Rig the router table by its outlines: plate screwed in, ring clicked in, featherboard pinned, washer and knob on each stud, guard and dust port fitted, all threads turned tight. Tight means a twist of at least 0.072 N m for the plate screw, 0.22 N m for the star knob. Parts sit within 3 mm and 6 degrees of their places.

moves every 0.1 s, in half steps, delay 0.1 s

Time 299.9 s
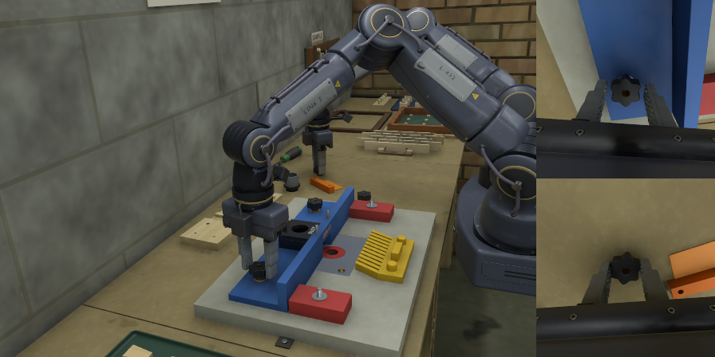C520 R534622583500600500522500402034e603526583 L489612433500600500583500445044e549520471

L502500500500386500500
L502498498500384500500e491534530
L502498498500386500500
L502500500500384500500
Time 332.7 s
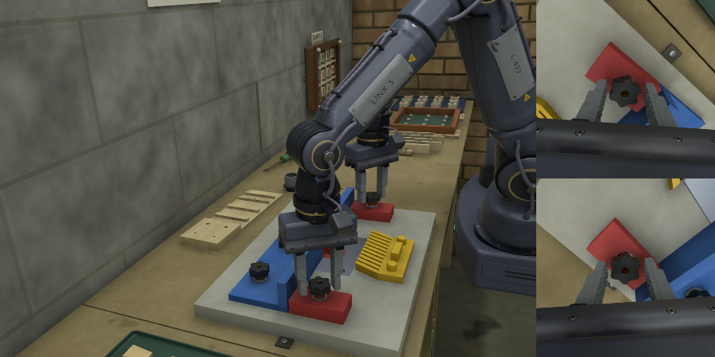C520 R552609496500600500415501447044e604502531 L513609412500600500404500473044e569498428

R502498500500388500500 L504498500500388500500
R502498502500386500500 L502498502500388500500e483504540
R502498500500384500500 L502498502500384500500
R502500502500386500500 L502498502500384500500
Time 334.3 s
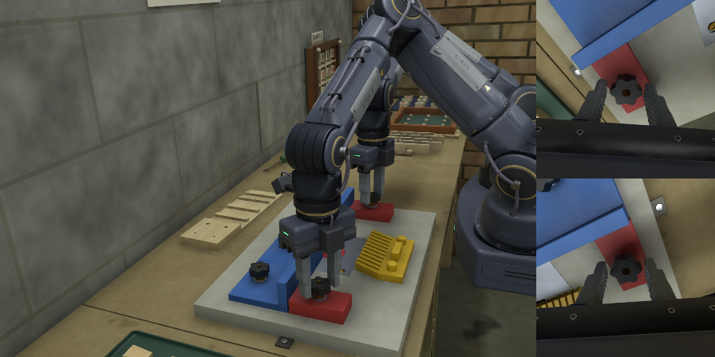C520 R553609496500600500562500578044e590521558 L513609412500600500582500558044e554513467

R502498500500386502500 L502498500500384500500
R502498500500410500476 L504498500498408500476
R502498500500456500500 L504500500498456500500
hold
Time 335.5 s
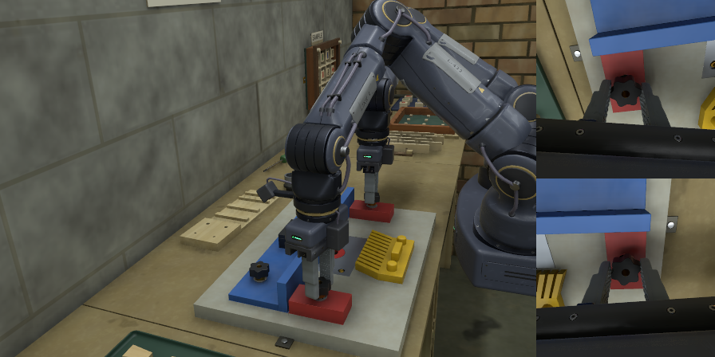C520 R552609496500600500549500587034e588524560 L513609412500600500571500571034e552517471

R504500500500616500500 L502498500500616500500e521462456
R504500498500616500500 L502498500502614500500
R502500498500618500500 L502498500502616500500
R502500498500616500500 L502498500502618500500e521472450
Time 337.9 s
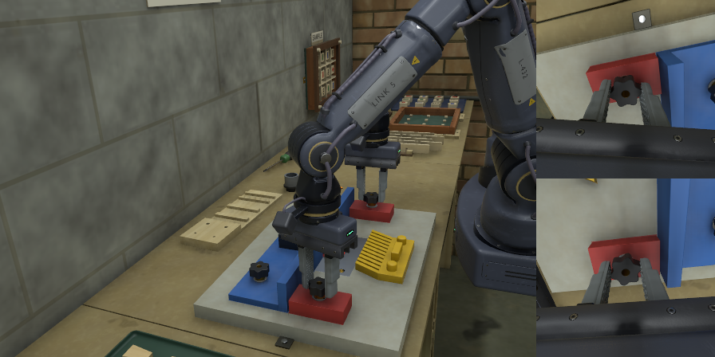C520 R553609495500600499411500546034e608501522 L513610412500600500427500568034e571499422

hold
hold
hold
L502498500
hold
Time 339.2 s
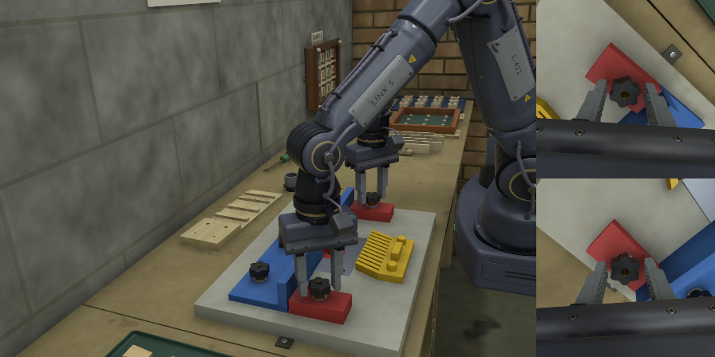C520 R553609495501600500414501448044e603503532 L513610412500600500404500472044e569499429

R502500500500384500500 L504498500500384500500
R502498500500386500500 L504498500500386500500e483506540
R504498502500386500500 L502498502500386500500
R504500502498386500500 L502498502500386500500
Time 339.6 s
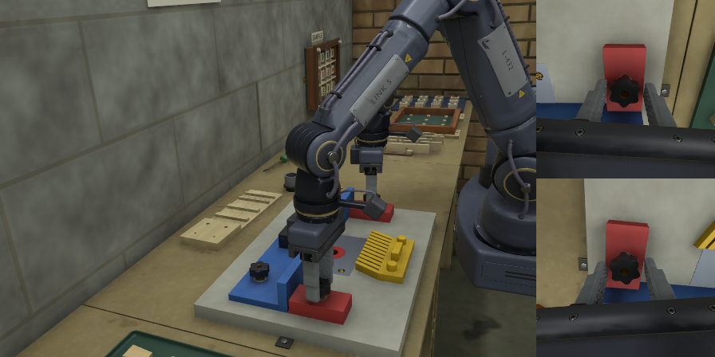C520 R552609495500600501484501401044e599506540 L513610412500600500459500409044e566499436

R502500500498386500500 L502498500500384500500
R502498500500384500500e479526536 L502498500500384500500e477516552
R502498500500384502500 L502498502500386500500
R502500502500384500500 L504498502500384500500
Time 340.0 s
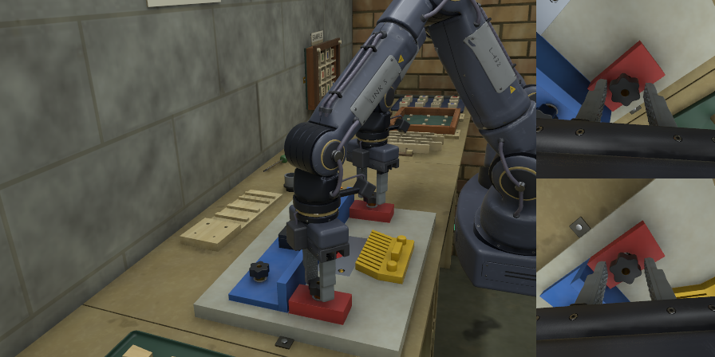C520 R553609495500600500565500424044e596511547 L513610412500600500543500410044e563501446

R504500500500384500500 L504500500500384500500
R502498500500382500500 L502500500500384500500e473532556
R502498502500384500500 L502498500500384500500
R502500502500388502500 L502498502500386500500
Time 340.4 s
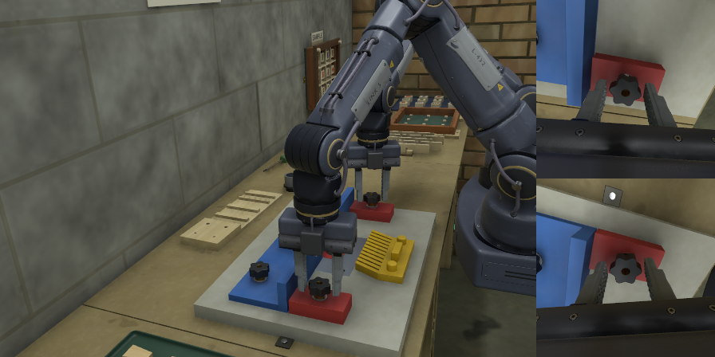C520 R553609495500600500600500502044e592516554 L513610412500600500597500476044e558506458

R504500500500382502500 L504498500500382500500
R504498500500386500500e482534526 L504498500500386500500e475540548
R502498500500386500500 L502498500500386500500
R502500500500386500500 L502500500500388500500
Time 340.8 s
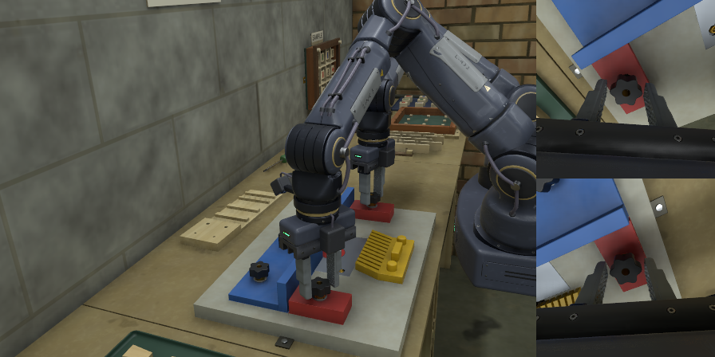C520 R553609495500600500563500578044e589523559 L513609412500600500580500560044e553514468

R504500500500394500476 L504500500500396500476
R502498500500434500500 L504498500500434500500e488530524
R502498500 L502498500500474500500
hold
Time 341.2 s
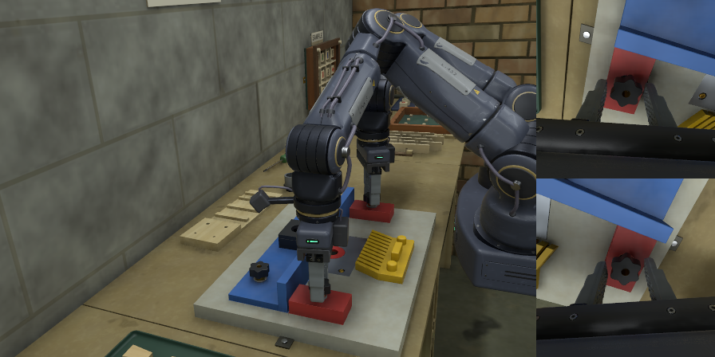C520 R553609495500600500496500600044e587528562 L513610412500600500523500597044e549522475

R504500500500500500500 L502498500
hold
R504500500500508500500 L502498498498510500500
R504500500500548500500e504492498 L502498498498548502500
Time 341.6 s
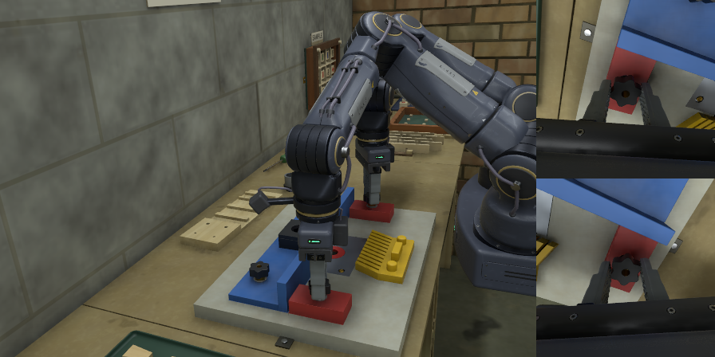C520 R552609495500600500495500600034e587528562 L513610412500600501520499598034e549522475

R504500500500592500500 L502498498498590502500
R504500500500614500500 L502498498498612502500
R504500500500616500500 L502498498500612502500
R504500500500618500500e514474480 L502498498500614502500e521464460
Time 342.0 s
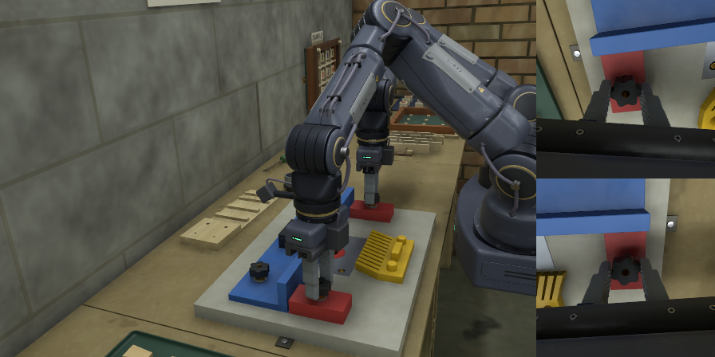C520 R552609496500600500549500587034e588524560 L513610412500600500569500572034e552516470

R502500500500618500500 L502498500500614502500
R502500500500614500500 L502498500500612502500
R502500498500618500500 L502498500500614500500
R502500498500616500500 L502498498500612500500
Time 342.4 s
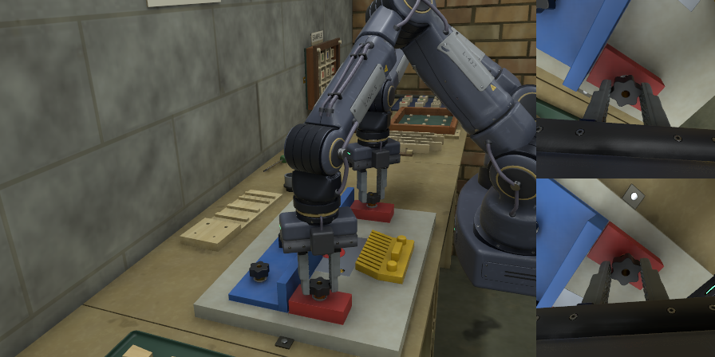C520 R553609496500600500598500517034e592517555 L513610412500600500600500494034e557508460

R502500498500616500500e512478474 L502498500500612500500e519476452
R502500498500616500500 L502498500502614500500
R500500498500614500500 L502498500502612500500
R500500500500616500500 L502498500502612500500e517486454
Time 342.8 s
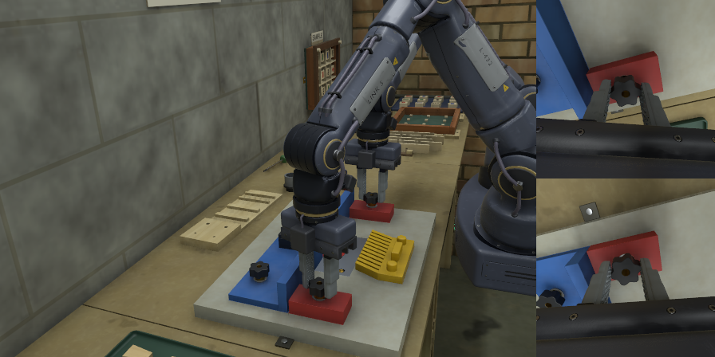C520 R553609496500600500577500436034e595512549 L513610412500600500561500421034e562502449

R500500500500614500500 L502498498502612500500
R500500500500612500500 L502498500502610500500
R500500500500616500500 L502498498502612500500
R500500500500616500500 L502498498502612500500e511496464
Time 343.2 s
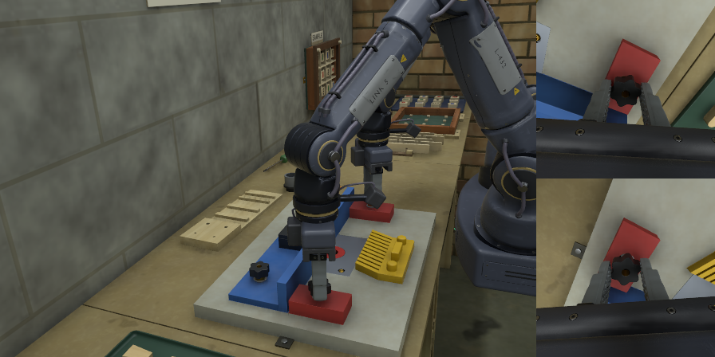C520 R553609495500600500500500400034e599507541 L513610412500600500480500402034e565500439

R500500500500616500500 L502498498502612500500
R500500502500614500500e513490470 L502498498502610500500
R500500502500614500500 L502498498500608500500
R500500502500614500500 L502498498500592500500
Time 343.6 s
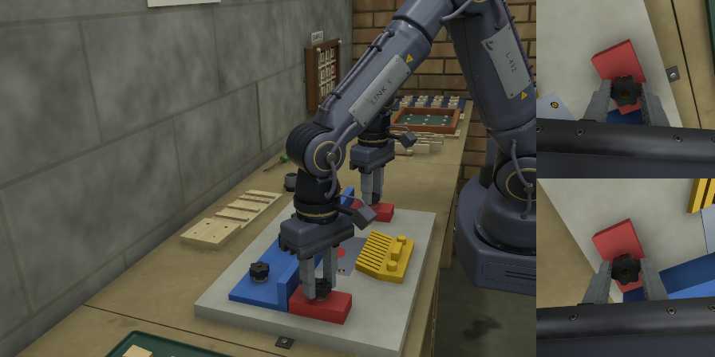C520 R553609495500600500423500436034e602504534 L513610412500600500413500450034e568499431

R502500502500616500500 L502498498500574500500
R502500502500616500500 L502498498500566500500
R502500502500606500500 L502498498500562500500
R502500502500568500500 L502498498500564498500
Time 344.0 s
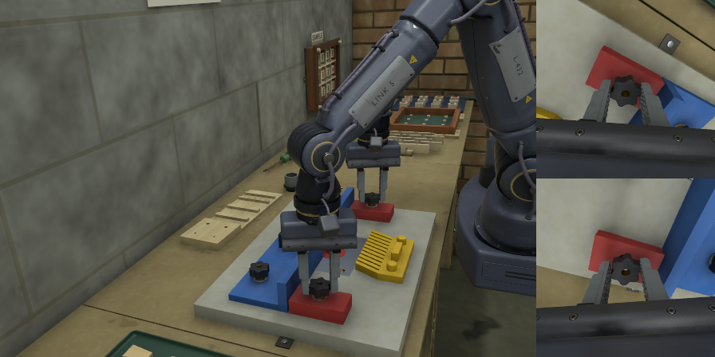C520 R553609495500600500402500517034e606501525 L513610412500600500400500509034e570499426

R502500502500524500500 L502498498500560498500
L502498498500538500500
L502498500500516500500
hold
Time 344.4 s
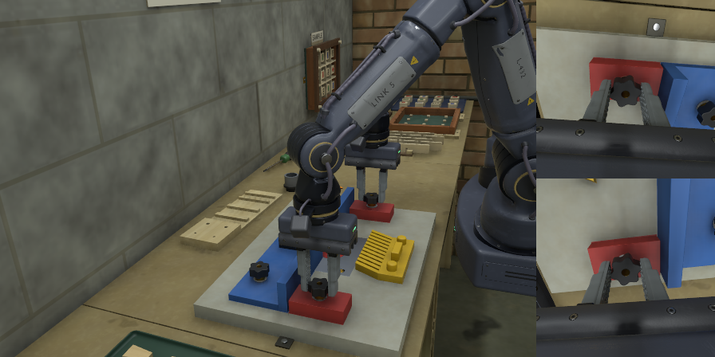C520 R553609495500600500411500546034e607501522 L513610412500600500411500546034e570499424

hold
R502500502500500500510 L502498500500504500512
hold
hold
hold
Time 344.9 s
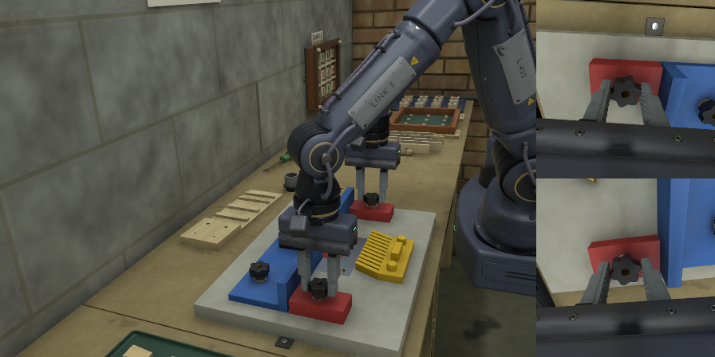C520 R553609495500600500411500546043e607501522 L513610412500600500412500547034e570499424

hold
hold
R504498500500474500500 L504490502
R504498500500428500500e483506532 L504478502
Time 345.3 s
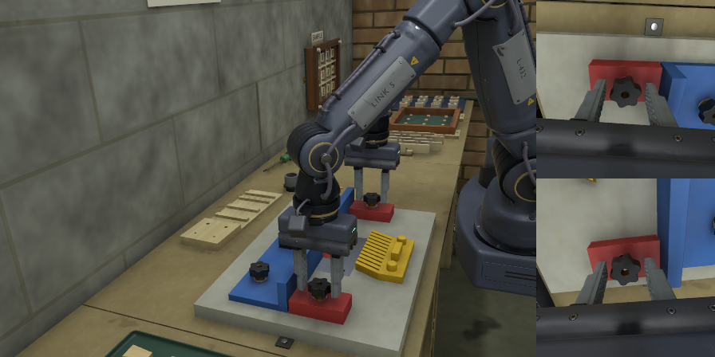C520 R553610495500600500410500544044e607501522 L513610412500600500412500548046e570499423

R502498502500396500500 L502460504500496500490
R502498502500390500500 L502440512500490500500
R502500500500390500500 L505436532500470500500
R504500500500388500500 L507446564500442500500
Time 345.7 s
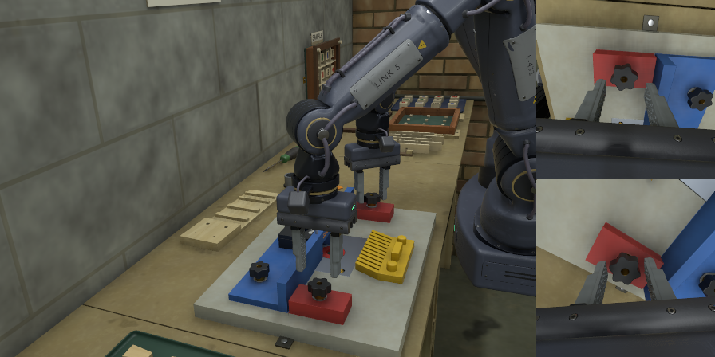C520 R553609495500600500405500470044e604502529 L513600414500600500409500542045e575497423

R502500502500388500500 L506462588498422500500
R502498502500388500500 L508472600500412500500e512490526
R502498500500386500500 L508484596500412500500
R502500500500386500500 L509498582500424500500
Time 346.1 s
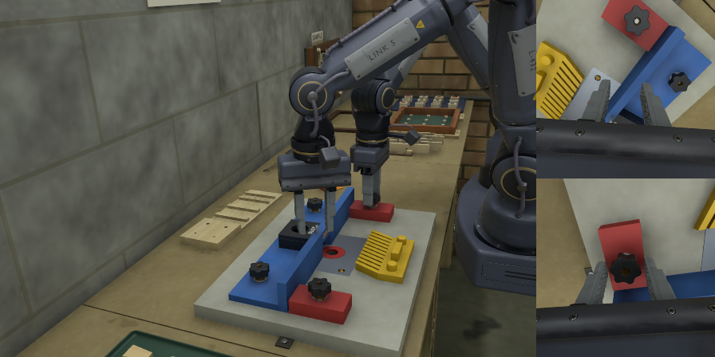C520 R553609496500600501460501408044e601505537 L514592433500600500401500485036e581494425

R502500500500388500500e481522538 L507510556500448500500
R504498500500388500500 L503520528502474500500
R504498502500388500500 L502518508502490500500
R502498500500386500500
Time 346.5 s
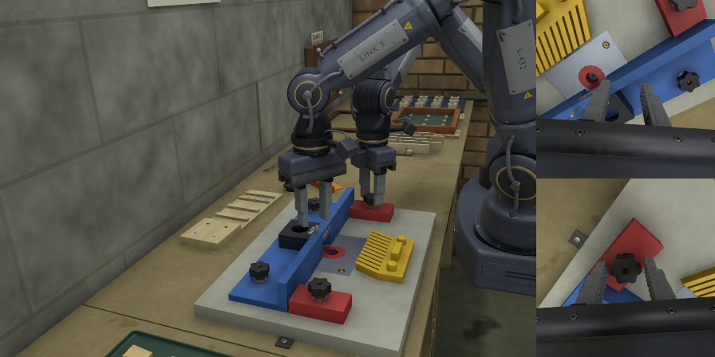C520 R553609495500600501544501410044e597509545 L515595443500600500411500454036e580494431

R502500500500388500500
R502500500500390500500
R502500502500388500500
R502500500500386500500e481530532
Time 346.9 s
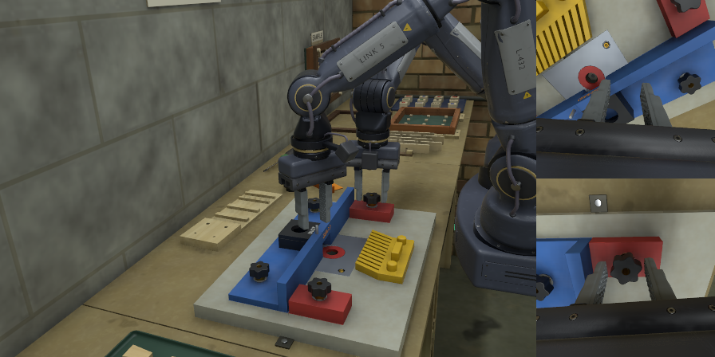C520 R553609495500600501596500473044e594514551 L515596443500600500412500453036e579494431

R504498502500386500500
R502498502500388500500
R502498500500386500500
R502500500500388500500
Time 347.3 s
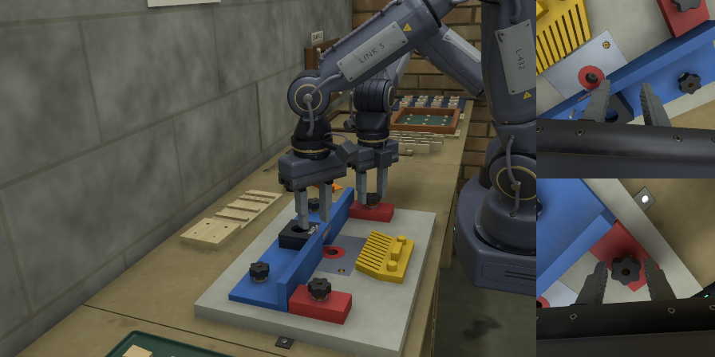C520 R552609496500600500583500555044e590520557 L515596443500600500412500453036e579494431

R502500500500412500476e488528522
R502500500498456500500
hold
R504498500500500502500
